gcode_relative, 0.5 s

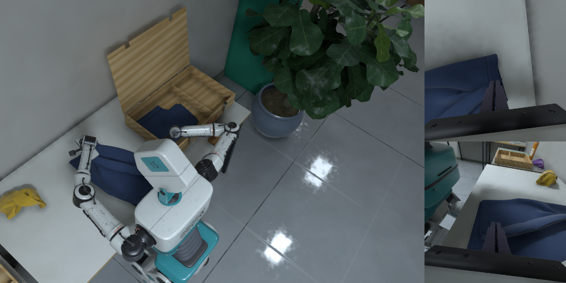R 336 -153 875, -1 77 -64, 100 2 0, 3. L 679 -8 861, 41 -7 -91, 91 -8 42, 4. Base. Camera -321 504 2528, 26 -52 -82, -78 -61 13

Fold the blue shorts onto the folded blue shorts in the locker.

T1 G91 G1 X-2.9 Y-22.1 Z2.8 A0.0 B0.0 C0.0 S43.2
T2 G91 G1 X-0.2 Y-18.0 Z1.6 A0.1 B0.2 C-0.2 S43.7
